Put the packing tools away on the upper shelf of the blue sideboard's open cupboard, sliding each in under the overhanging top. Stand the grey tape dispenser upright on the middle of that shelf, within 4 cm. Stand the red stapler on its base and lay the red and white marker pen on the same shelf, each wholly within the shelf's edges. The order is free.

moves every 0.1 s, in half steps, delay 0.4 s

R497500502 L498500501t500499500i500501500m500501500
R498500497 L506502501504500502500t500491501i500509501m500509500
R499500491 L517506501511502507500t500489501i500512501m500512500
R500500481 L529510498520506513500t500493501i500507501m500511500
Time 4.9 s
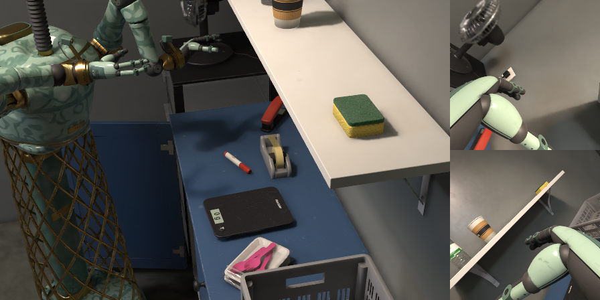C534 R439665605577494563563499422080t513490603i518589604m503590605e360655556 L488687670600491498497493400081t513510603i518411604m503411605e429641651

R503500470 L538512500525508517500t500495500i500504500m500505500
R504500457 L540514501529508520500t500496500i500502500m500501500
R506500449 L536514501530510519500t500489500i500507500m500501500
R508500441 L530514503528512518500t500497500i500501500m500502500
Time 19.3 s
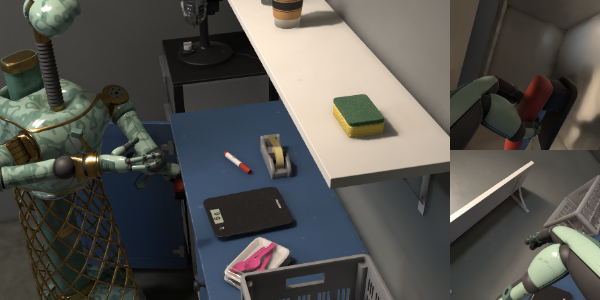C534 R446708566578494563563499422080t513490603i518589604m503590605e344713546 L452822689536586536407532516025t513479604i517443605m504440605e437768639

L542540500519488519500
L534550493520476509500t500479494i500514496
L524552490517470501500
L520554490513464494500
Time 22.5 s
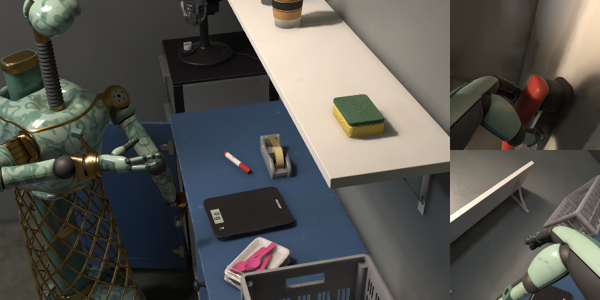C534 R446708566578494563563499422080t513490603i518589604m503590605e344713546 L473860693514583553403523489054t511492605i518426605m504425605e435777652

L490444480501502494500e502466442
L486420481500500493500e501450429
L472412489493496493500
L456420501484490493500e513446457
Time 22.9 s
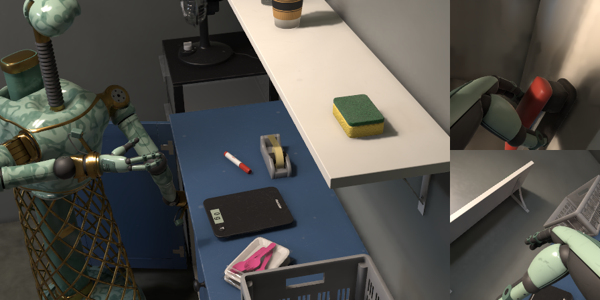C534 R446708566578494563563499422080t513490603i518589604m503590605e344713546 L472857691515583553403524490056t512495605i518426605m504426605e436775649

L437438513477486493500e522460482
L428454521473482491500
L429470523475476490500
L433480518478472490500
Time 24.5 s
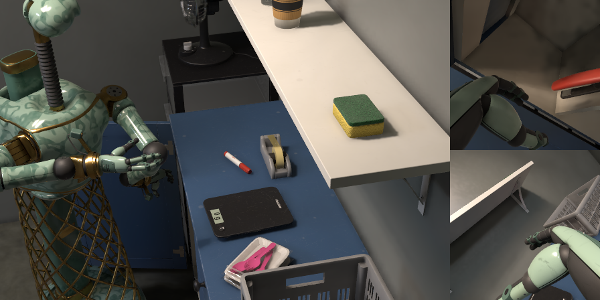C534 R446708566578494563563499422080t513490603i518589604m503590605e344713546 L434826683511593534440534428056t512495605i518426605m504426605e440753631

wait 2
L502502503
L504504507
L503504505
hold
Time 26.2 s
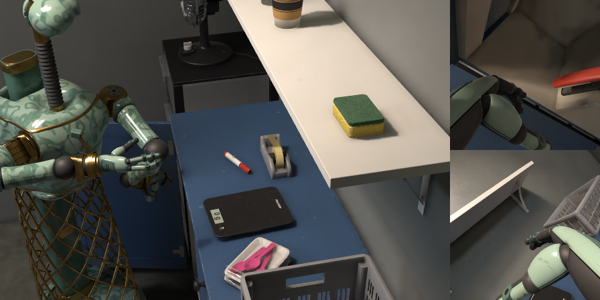C534 R446708566578494563563499422080t513490603i518589604m503590605e344713546 L434826682510593534441533427057t512507604i515415605m504459577e441752631

hold
hold
hold
L501482483502498499500t500489502i500505502
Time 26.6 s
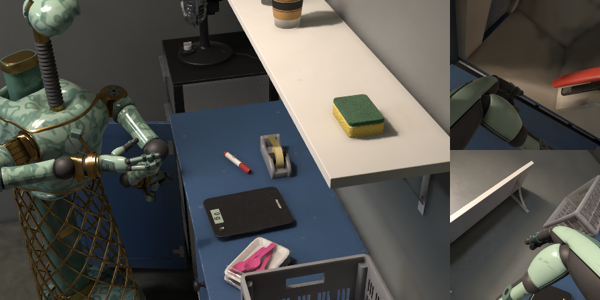C534 R446708566578494563563499422080t513490603i518589604m503590605e344713546 L434826682510593534441533427061t513510603i514410604m505463565e441752631

L505462462503496498500t500482502i500511502
L508444445503496498500i500515501
L508430436t500488500i500512500
L508422434502498499500t500491499i500509499
L510420437500498500500t500494500
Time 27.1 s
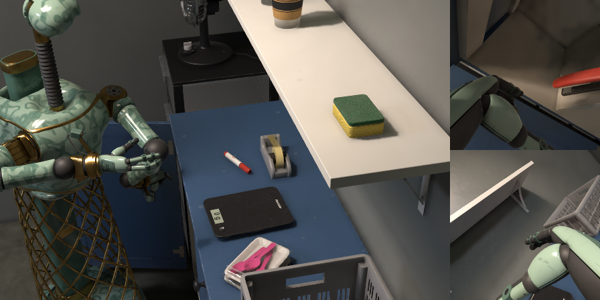C534 R446708566578494563563499422080t513490603i518589604m503590605e344713546 L435823679511593535442534426055t513505604i513413605m505463562e441747629

L511418442498500501500t500496500i500505500
L511414446497504502500t500501500i500502500
L513410452496508500500t500494499i500508500m500501499
L516408457494510501500t500499500i500503500m500501500
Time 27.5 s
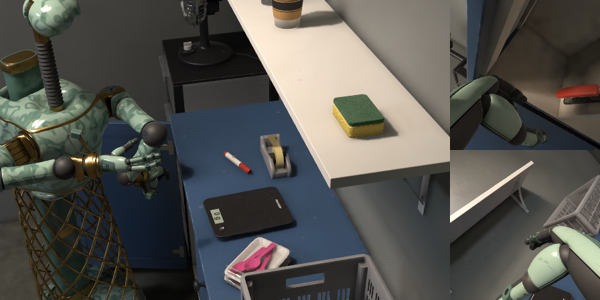C534 R446708566578494563563499422080t513490603i518589604m503590605e344713546 L437807665511592537444536426031t513489604i513429605m505463562e442727627

L524406466493512500500t500493499i500507499
L535408473490514499500t500501500i500499500m500500501
L548414479488516500500t500502500
L562418485487516498500
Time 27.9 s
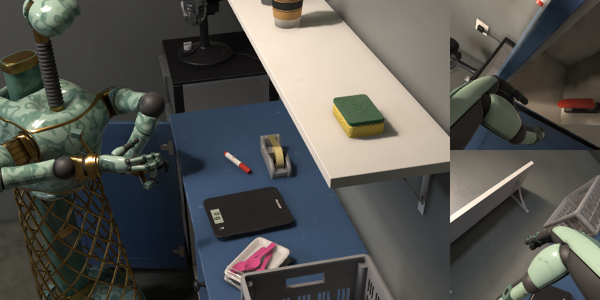C534 R446708566578494563563499422080t513490603i518589604m503590605e344713546 L439791654511593534441534426026t513487604i513433605m505463562e441711632

L573426492486516497500
L579432498485518495500
L586442503484518493500
L594450508486518492500
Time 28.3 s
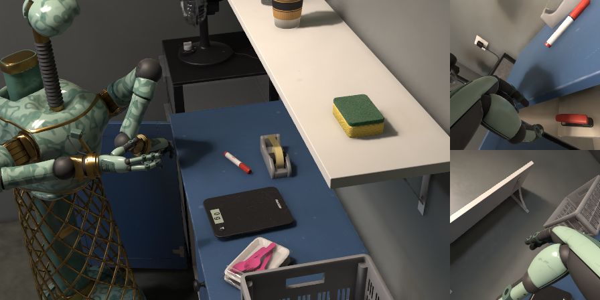C534 R446708566577494563563499422080t513490603i518589604m503590605e344713546 L446771647513596526434528430022t513485604i513436605m505464562e440693648

L597464513485518491500
L601478515482520490500
L601498515481520488500
L596518514480520487500
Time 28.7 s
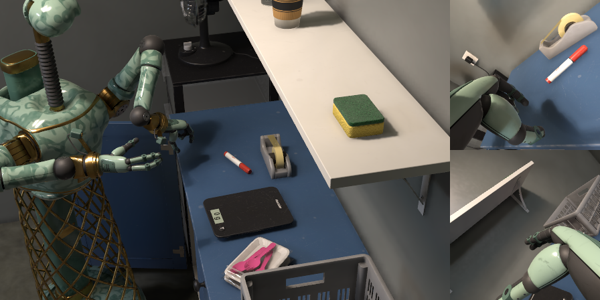C534 R446708566577494563563499422080t513490603i518589604m503590605e344713546 L466755646518598512425521437024t513486604i513435605m505464563e442687674

L575534510481516488500
L550542504486512492500
L524528501
hold
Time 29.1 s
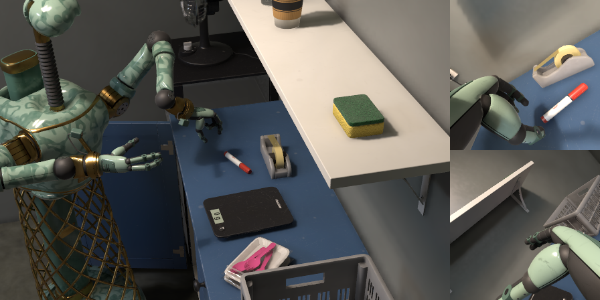C534 R446708566578494563563499422080t513490603i518589604m503590605e344713546 L487752648524597495418518446024t513486604i513435605m505464563e446695689

hold
L497500502499500498500
hold
hold
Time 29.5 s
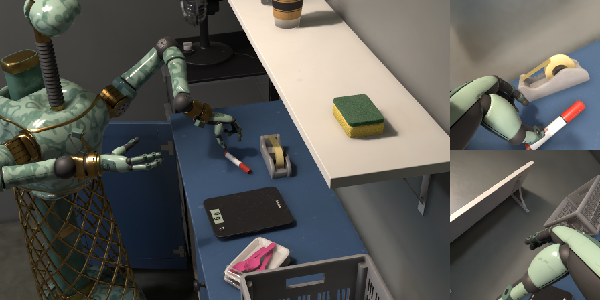C534 R446708566578494563563499422080t513490603i518589604m503590605e344713546 L497758648527595485415517450024t513486604i513435605m505464563e449699692

hold
hold
L497498499
L494498499
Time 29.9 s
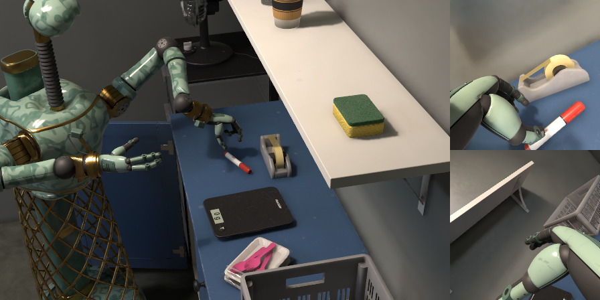C534 R446708566578494563563499422080t513490603i518589604m503590605e344713546 L497758648528595485415517450024t513486604i513435605m505464563e449700693

L496498500
hold
hold
L506524494497498499500
L515550486494496499500t500495500i500504500m500500499
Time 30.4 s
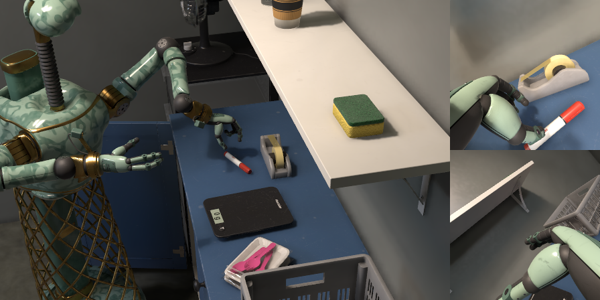C534 R446708566578494563563499422080t513490603i518589604m503590605e344713546 L497758648528595485415517450024t513486604i513435605m505464563e449700692

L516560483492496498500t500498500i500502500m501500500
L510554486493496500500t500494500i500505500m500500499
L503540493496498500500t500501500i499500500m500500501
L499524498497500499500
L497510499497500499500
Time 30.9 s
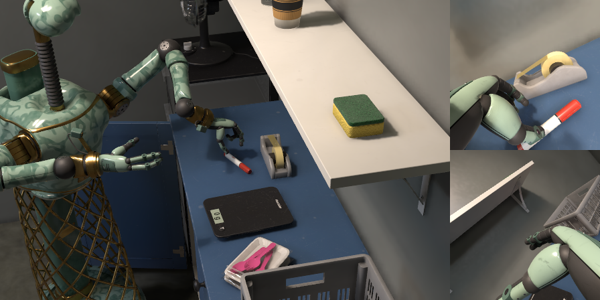C534 R446708566578494563563499422080t513490603i518589604m503590605e344713546 L499765646528594483416516448022t513485604i513437605m505464562e453703688

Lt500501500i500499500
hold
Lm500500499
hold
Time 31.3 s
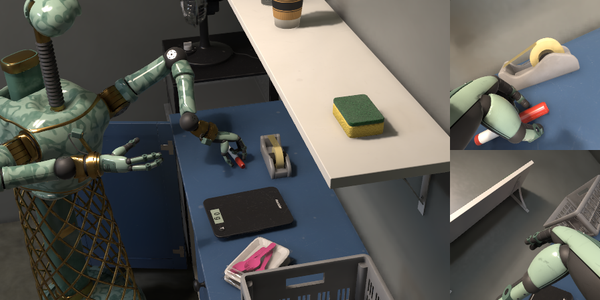C534 R446708566578494563563499422080t513490603i518589604m503590605e344713546 L500773644529594480417514447021t513484604i513438605m505464563e455705685

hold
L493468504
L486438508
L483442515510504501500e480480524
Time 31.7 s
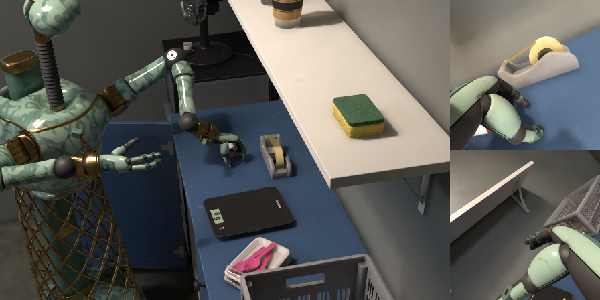C534 R446708566578494563563499422080t513490603i518589604m503590605e344713546 L500773644529594480417514446022t513484604i513437605m505464563e455705685

L484460524522510505500
L488478526528512506500
L491490527529512505500
L492496529530512507500
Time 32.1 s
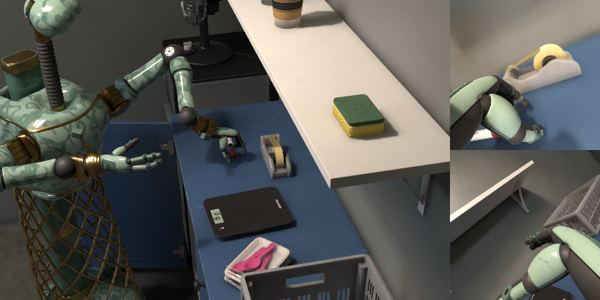C534 R446708566577494563563499422080t513490603i518589604m503590605e344713546 L499765645529594481417514447021t513484604i513437605m505464562e452702689

L493500530529514508500
L494504532529514508500
L492510533527514509500
L493516535527516509500
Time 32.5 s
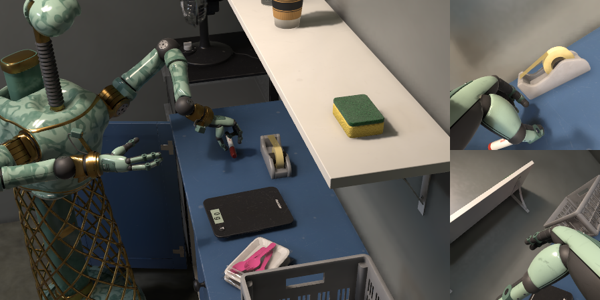C534 R446708566578494563563499422080t513490603i518589604m503590605e344713546 L497761651523597498411520458021t513484604i513437605m505464562e449699691

L495522534525518510500
L497536530515514509500
L501546525506510506500
L502540518499506503500
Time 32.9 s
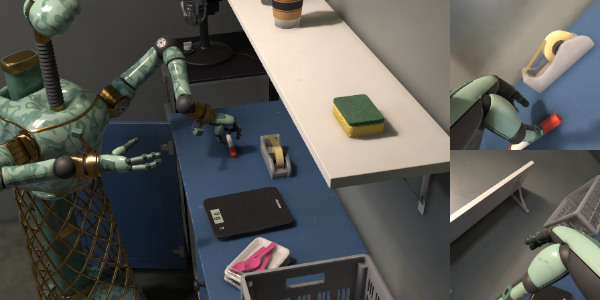C534 R446708566578494563563499422080t513490603i518589604m503590605e344713546 L496762658518597514407521471021t513484604i513437605m505464562e448698692

L501528509496504500500
L499512503
hold
L498502501
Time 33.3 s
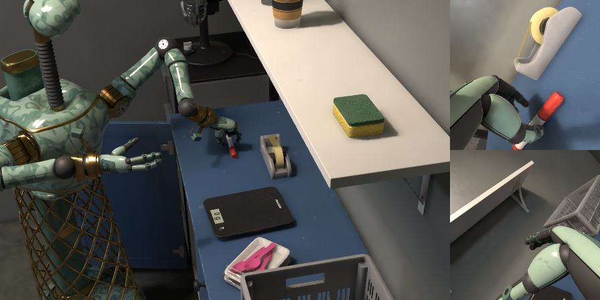C534 R446708566578494563563499422080t513490603i518589604m503590605e344713546 L496771665514596524403518484022t513484604i513437605m505464562e449702695

hold
Lt500497500i500504500
Lt500496500
Li500505500
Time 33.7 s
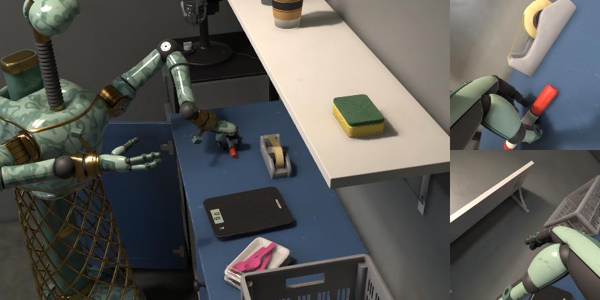C534 R446708566578494563563499422080t513490603i518589604m503590605e344713546 L496773666514596522403518485021t512484604i513437605m505464562e449703696

Lt501496500i500505500
Li500505500
Lt501497500i500505500
Lt501497500i500505500
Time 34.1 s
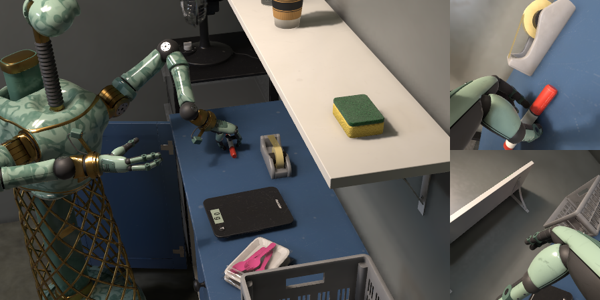C534 R446708566578494563563499422080t513490603i518589604m503590605e344713546 L496773665514597522403517485017t512481604i513441605m505464562e449703696

Lt501496500i500505500
Li500505500
Lt500496500i500505500
Lt500496500i500505500
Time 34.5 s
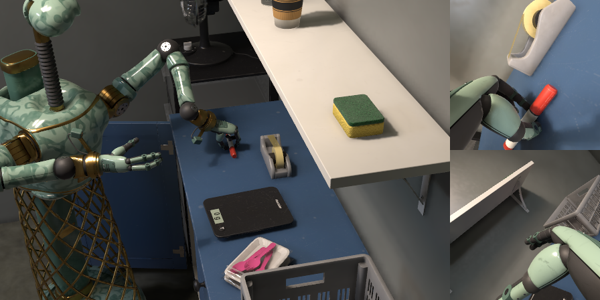C534 R446708566578494563563499422080t513490603i518589604m503590605e344713546 L496773666514597522403517485011t512479604i513446605m505464562e449703696

Lt501500500i500502499
Lt501495499i501507498
Lt501490497i502511495m500500497
L498496501t501487496i502513495
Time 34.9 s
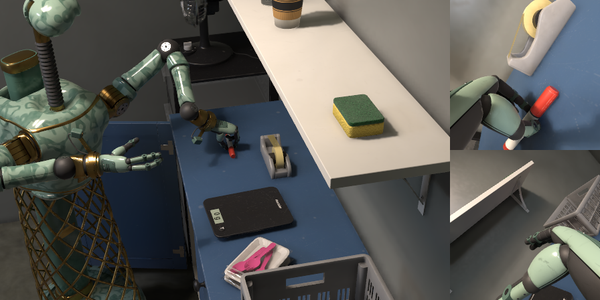C534 R446708566578494563563499422080t513490603i518589604m503590605e344713546 L496773666514597522403518485007t512476604i513450606m505464562e449703696

L498478501500498500500
L497456499502496499500t501486496i502512496m500500497e488482500
L481442484503486501500t502486496e491470477
L460440466503474501500i502513495m500500497
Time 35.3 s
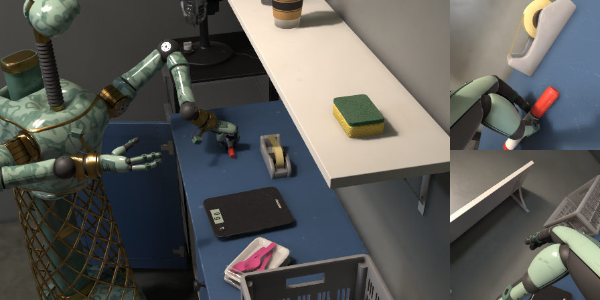C534 R446708566578494563563499422080t513490603i518589604m503590605e344713546 L496773666514597522403518485005t512476604i513453605m505464560e449703696

L437454452501470502500
L420470446499470503500m500500497
L407484452499472503500
L402494460498474501500
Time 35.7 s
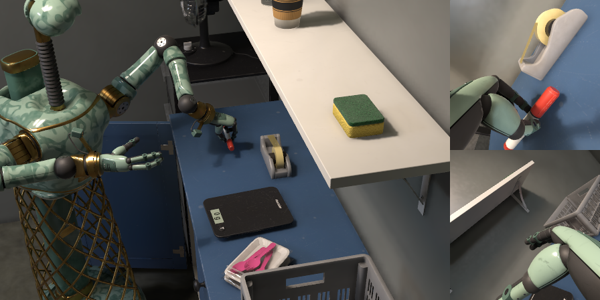C534 R446708566578494563563499422080t513490603i518589604m503590605e344713546 L492762662511596525405518475005t512475604i513452605m505463557e447696692

L398504469498476501500m500499498
L398514476498476501500
L401526481498476501500
L403538485498476501500
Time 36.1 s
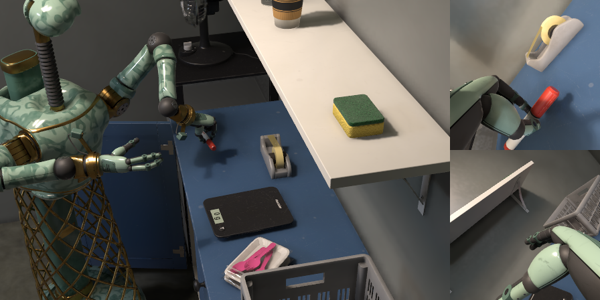C534 R446708566578494563563499422080t513490603i518589604m503590605e344713546 L474758652506596526412517456005t513475604i513453605m505463554e444689677

L412554491500476500500
L421568497500476500500
L435580505498476501500
L447590514498476501500
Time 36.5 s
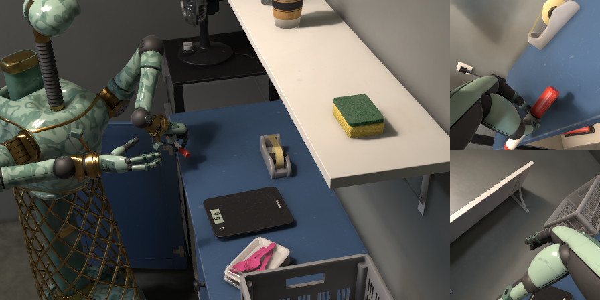C534 R446708566578494563563499422080t513490603i518589604m503590605e344713546 L452763647502597526421517442005t513475604i513453605m505462553e440687661

L462596521499478503500
L472598527499480503500
L480598532498480501500
L484596536500482500500
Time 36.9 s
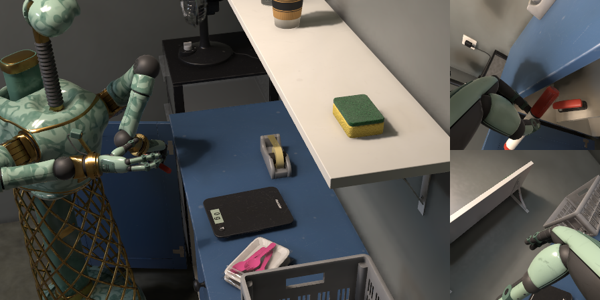C534 R446708566578494563563499422080t513490603i518589604m503590605e344713546 L438779647499596527432519429005t513475604i513453605m505462553e439696641

L492594540499486503500
L494594544499488503500
L496592547498488501500
L498590550497492499500
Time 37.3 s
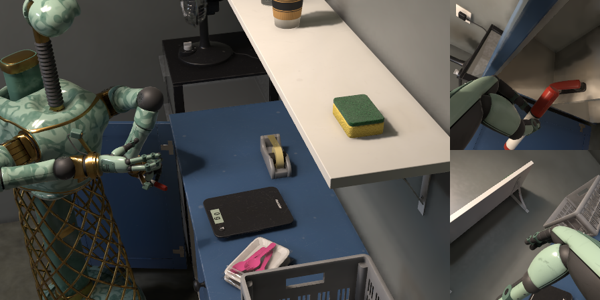C534 R446708566578494563563499422080t513490603i518589604m503590605e344713546 L433801654494596527443519420005t513475604i513453605m505462553e442715630

L498590553
L497586552
L497572544
L496556535499502498500
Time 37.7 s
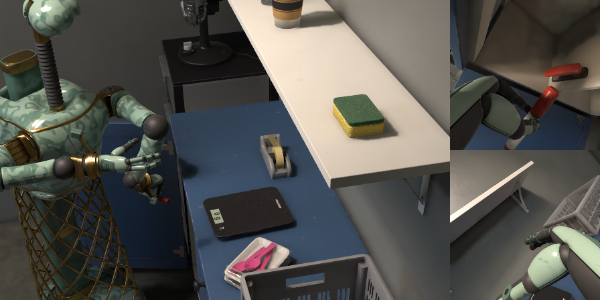C534 R446708566578494563563499422080t513490603i518589604m503590605e344713546 L432821663491596526450518415005t513475604i513453605m505462553e443735628

L497530521
L498508508497502499500
hold
L500500500500500500500
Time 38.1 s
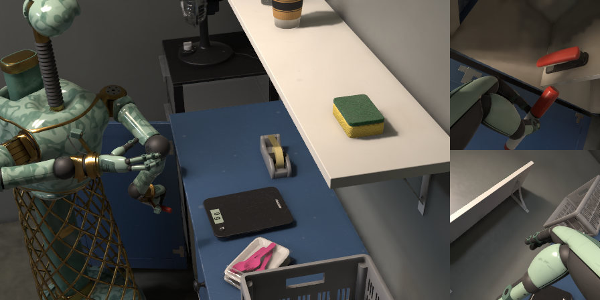C534 R446708566578494563563499422080t513490603i518589604m503590605e344713546 L431837673492596525449518416005t513475604i513453605m505462553e442752631

hold
L499500503
L499502506500502500500
L502512515499508498500
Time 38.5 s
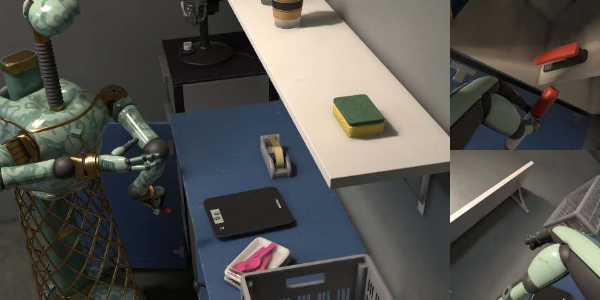C534 R446708566578494563563499422080t513490603i518589604m503590605e344713546 L431838674492597525449517416005t513475604i513453605m505462553e441753631

L507522526500518496500
L513530537500526496500
L521536541501532497500
L529534536499536498500
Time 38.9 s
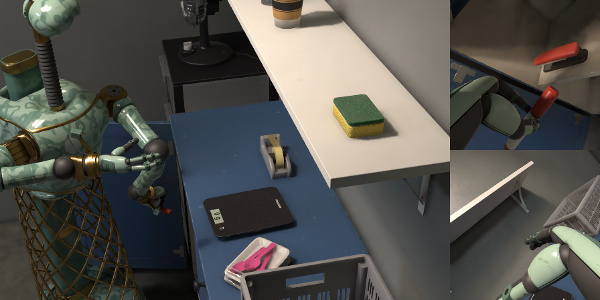C534 R446708566578494563563499422080t513490603i518589604m503590605e344713546 L432840675493597525447518417005t513475604i513453605m505462553e441754632

L533526527497536499500
L536520513497536499500
L540518501496536500500
L550518486495536503500
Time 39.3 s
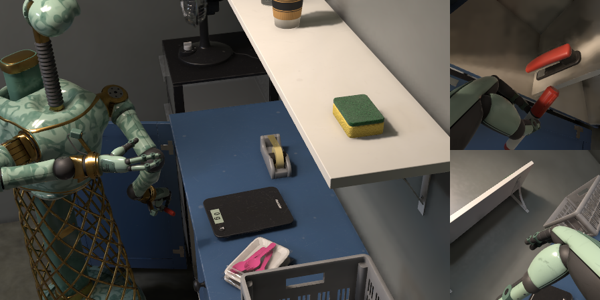C534 R446708566578494563563499422080t513490603i518589604m503590605e344713546 L436847682501597525430519431005t513475604i513453605m505462553e436764635

L559516470496534505500
L565516453496530505500
L566518436494526506500e507484489
L563516423493522507500e506482487
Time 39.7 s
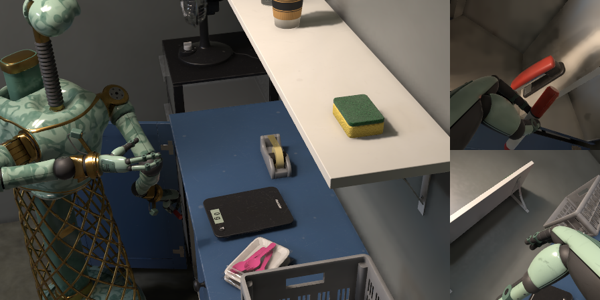C534 R446708566578494563563499422080t513490603i518589604m503590605e344713546 L446851682506597522414516452005t513475604i513453605m505462553e435768638

L557514418493516507500e507480489
L554512417494514501500e501488490
L556508423495514496500e494498494
L557502451505518490500
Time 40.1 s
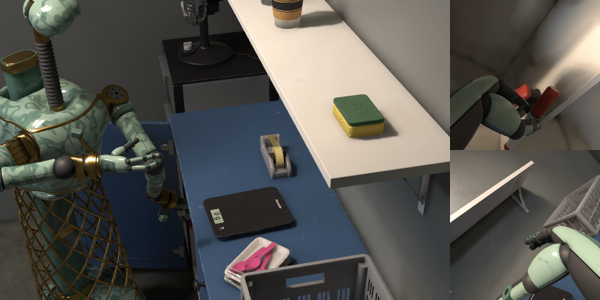C534 R446708566578494563563499422080t513490603i518589604m503590605e344713546 L460855669505598517405510470005t513475604i513453605m505462553e436765636

L557500481513520487500
L542512500514516489500
L524528509510510494500
L509532506
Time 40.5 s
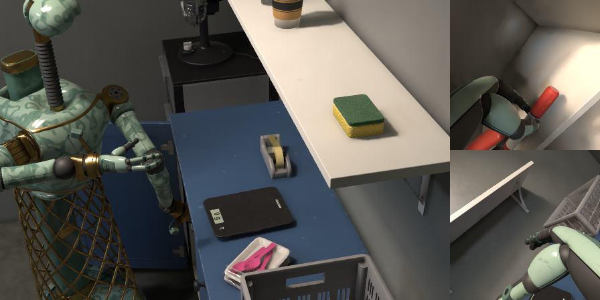C534 R446708566578494563563499422080t513490603i518589604m503590605e344713546 L472857653509598516402512481005t513475604i513453605m505462553e436764635

L500528504497502499500
L498520504
L498514504
L499506503498498501500
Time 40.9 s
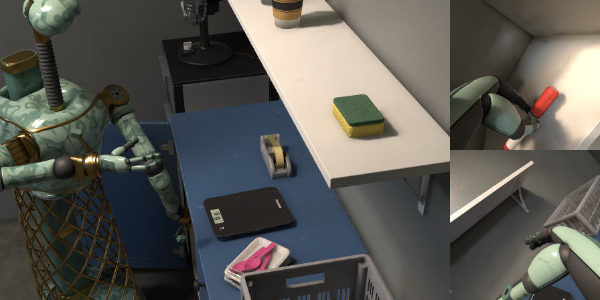C534 R446708566578494563563499422080t513490603i518589604m503590605e344713546 L479861654515596522402518490005t513475604i513453605m505462553e435769639

hold
hold
hold
Lt501493498i501506498
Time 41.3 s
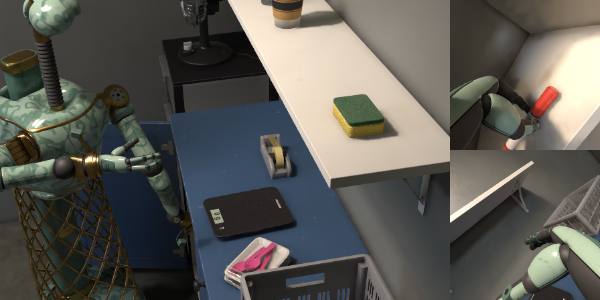C534 R446708566578494563563499422080t513490603i518589604m503590605e344713546 L479865654515597521402517490005t513475604i513453605m505462553e434775645

Lt500499500i500501500
L497496502t500502500i500499500
Lt500503500i500498500
L498498501t500504500i499496500
Lt500507500i499488500m500500502
Lm500500503
L498496501t500503500m500501504
